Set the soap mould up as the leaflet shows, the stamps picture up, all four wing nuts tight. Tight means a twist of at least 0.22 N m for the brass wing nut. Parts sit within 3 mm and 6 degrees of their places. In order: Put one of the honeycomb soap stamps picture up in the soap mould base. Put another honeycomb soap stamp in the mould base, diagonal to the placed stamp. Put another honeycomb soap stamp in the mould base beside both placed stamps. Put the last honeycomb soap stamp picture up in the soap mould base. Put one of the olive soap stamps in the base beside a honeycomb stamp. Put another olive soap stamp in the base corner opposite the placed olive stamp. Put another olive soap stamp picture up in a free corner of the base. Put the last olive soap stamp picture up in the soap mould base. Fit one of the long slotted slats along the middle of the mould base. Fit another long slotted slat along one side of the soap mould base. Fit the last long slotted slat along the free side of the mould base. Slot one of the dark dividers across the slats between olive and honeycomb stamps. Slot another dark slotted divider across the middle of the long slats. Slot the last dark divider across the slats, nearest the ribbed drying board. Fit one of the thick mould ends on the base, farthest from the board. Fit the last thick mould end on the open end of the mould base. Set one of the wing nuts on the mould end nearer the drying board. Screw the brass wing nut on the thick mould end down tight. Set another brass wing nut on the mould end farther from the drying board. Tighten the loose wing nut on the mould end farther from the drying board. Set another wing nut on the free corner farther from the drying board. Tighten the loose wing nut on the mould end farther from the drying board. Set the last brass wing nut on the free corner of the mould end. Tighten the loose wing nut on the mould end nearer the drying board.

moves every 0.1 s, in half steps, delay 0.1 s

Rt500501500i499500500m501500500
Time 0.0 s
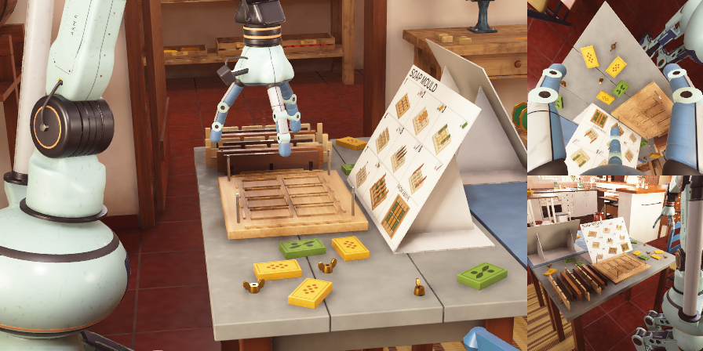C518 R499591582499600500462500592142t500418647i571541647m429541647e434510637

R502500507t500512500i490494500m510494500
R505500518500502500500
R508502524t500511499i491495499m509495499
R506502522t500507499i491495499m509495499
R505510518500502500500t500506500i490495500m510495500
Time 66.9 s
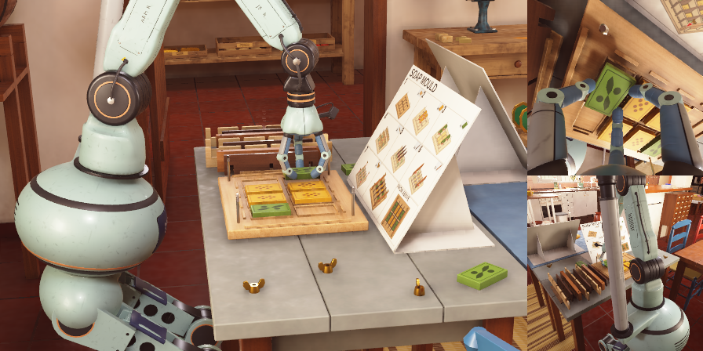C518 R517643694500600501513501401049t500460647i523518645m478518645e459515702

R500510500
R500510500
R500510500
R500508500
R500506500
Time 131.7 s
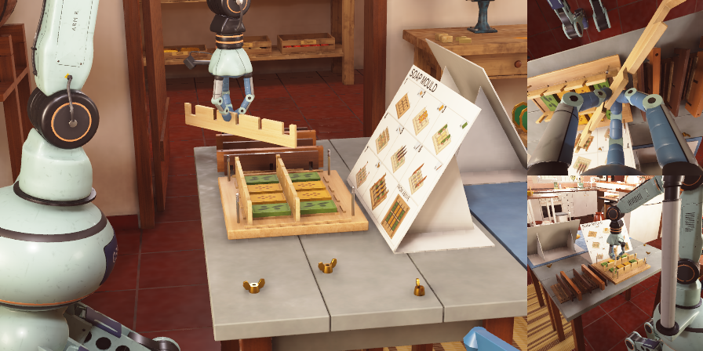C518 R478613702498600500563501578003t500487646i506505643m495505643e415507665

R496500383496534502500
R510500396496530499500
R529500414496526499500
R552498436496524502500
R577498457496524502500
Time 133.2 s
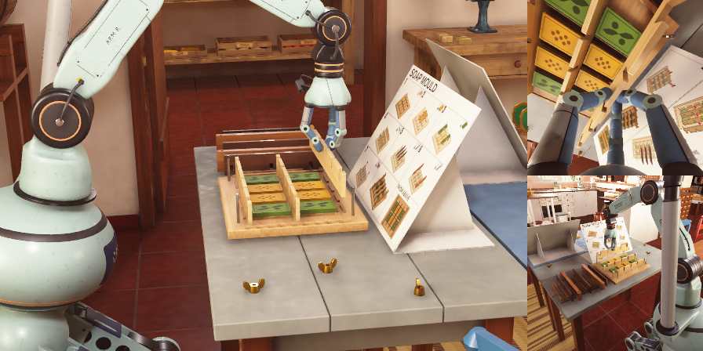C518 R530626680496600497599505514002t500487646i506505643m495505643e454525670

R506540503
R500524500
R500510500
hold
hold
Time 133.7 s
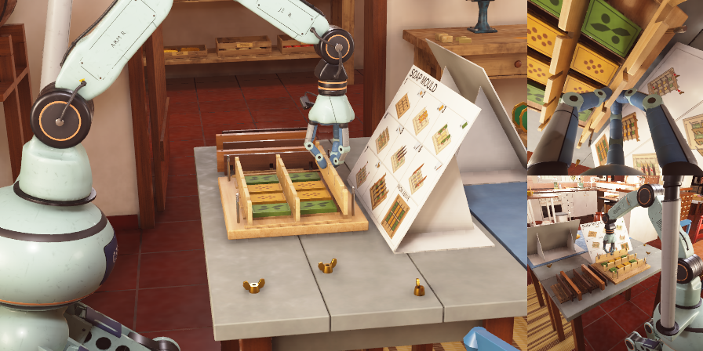C518 R531634680497600497599504513002t500487646i506505643m495505643e458529671

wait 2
R500502500497500500500
R500504500490502502500
R503504500489504500500
R503506500
R500508500
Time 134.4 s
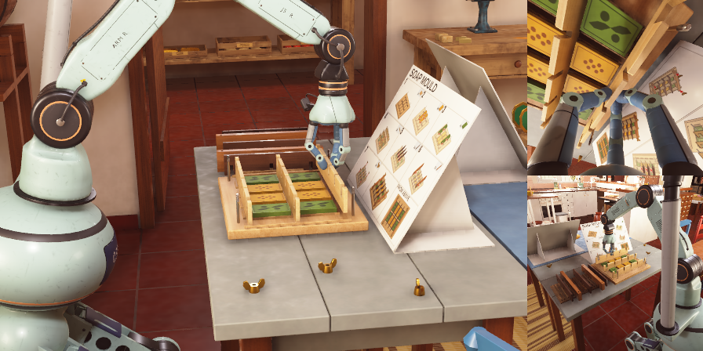C518 R532635680496600492599504511002t500487646i506505643m495505643e459530672

R499508499
R500508500
R500510500
R500510500
R500508500
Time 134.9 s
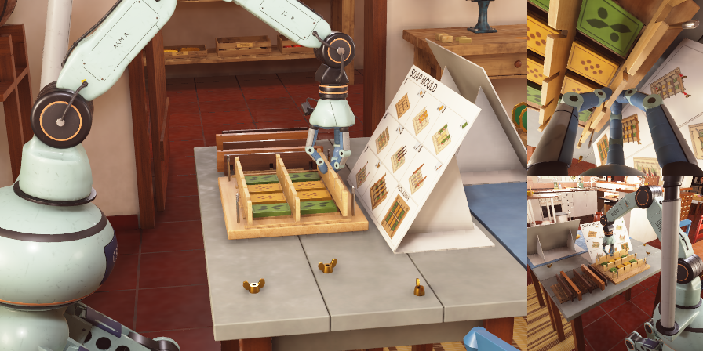C518 R532637680496600492599504511002t500487646i506505643m495505643e460531673

R500508500
R500508500
R500500500
hold
hold
hold
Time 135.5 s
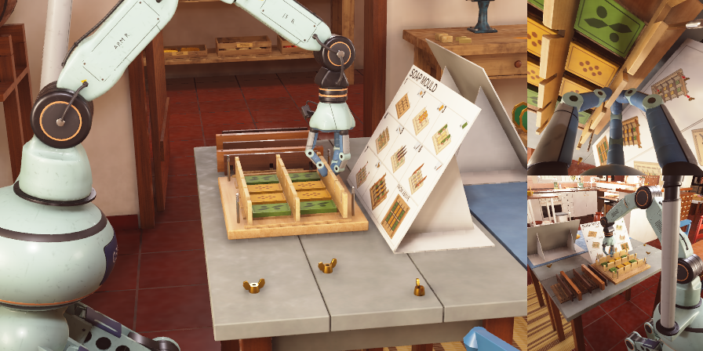C518 R532639680497600492599504511002t500487646i506505643m495505643e460531673

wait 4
R500500503
R499500504
R499500504
R500502503
hold
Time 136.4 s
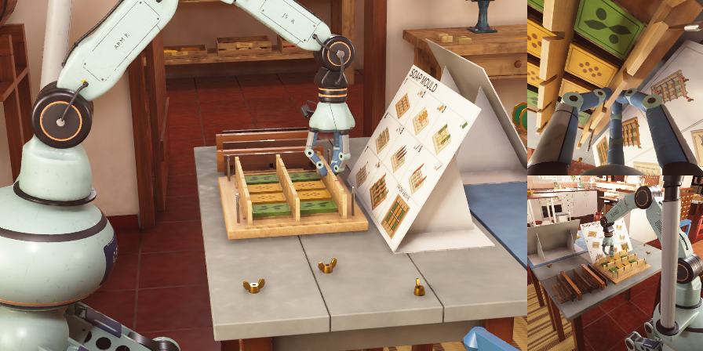C518 R532639681497600492599504511002t500487646i505505643m495505643e460531673

R501504501
R500504500
hold
hold
R500500500
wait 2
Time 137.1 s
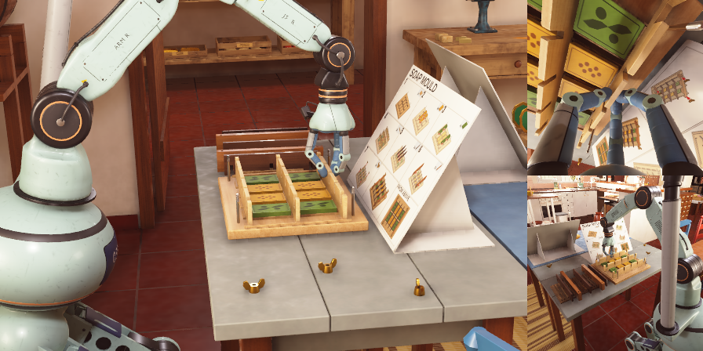C518 R532639681497600492599504511002t500487646i506505643m495505643e460532673

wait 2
Rt500511495i490493494m510493493
R500502500t500501500i499499500m501499500
Rt500498500i503501500m497501500
Rt500496500i505502500m495502500
Rt500496499i505502499m495502499
hold
Rt500499500i503502501m496502501
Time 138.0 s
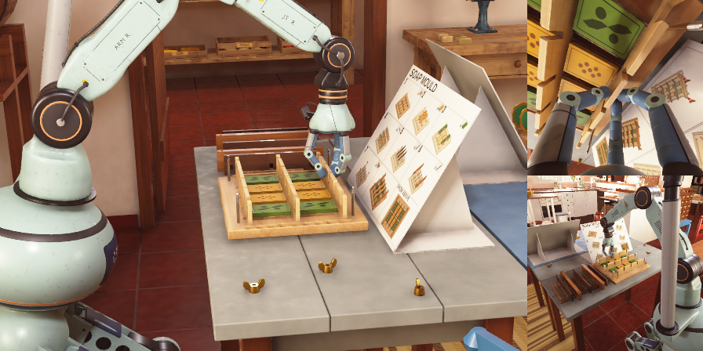C518 R532639681496600492599504511011t500482646i510507643m491507644e461532673

Ri504502502m495502502
Rt500499501i505502503m495502503
Rm496501502
Rm497501501
Ri502501501
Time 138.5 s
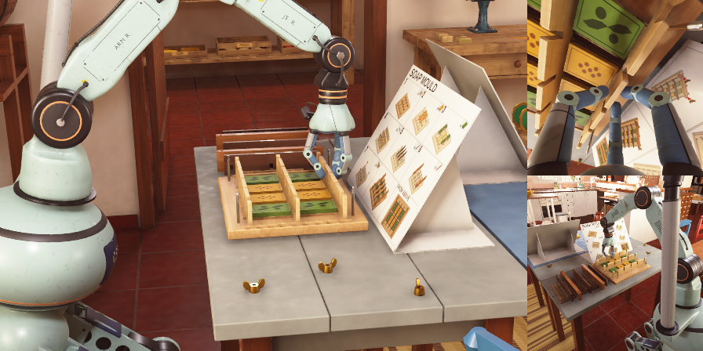C518 R532639681497600492599504511021t500480646i516509646m485510646e461532673

Rt500499500m498501500
R500492500t500497500i503502500m497501500
R500474500i503501500
R493462507500494500500
R481460520501484501500
R464466538500468503500t500502499i498499499m502499499
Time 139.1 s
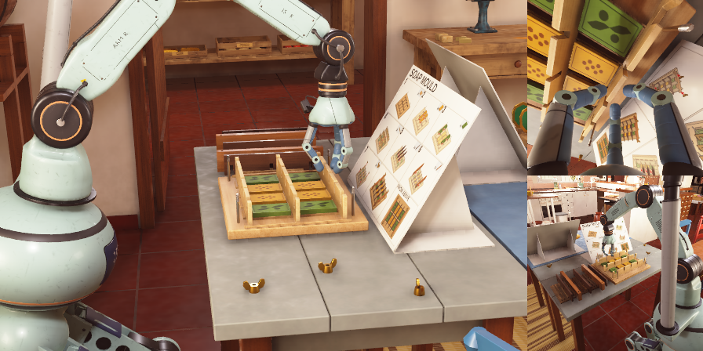C518 R531635681497600492599504512028t500478646i519511646m481511646e458530673

R445474555502446504500t500508497i490494496m510495496
R430482571503426503500t500502499i498499499m502499499
R417488584504408504500t500508497i490494495m510494495
R413496589506400506500t500499501i501501501m499500501
R413500589507398504500t500506498i492495497m508495497
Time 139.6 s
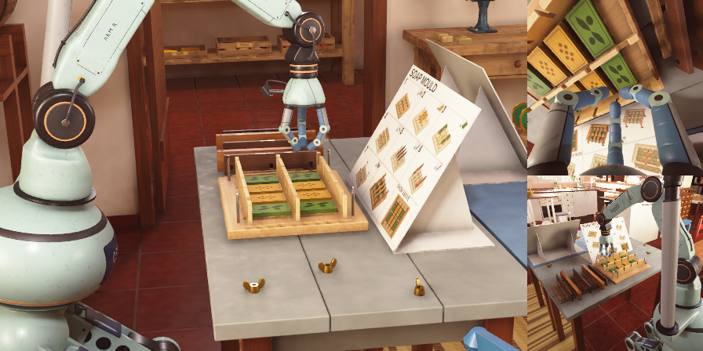C518 R516628697499600492576506564017t500482645i514508644m486508644e446521676

R417504584509404503500t500496503i505503504m495503504
R424510577509418503500t500502500i498499500m502499500
R434516567507434504500t500496502i506504503m494504503
R450520552506454503500
R466524536504472501500
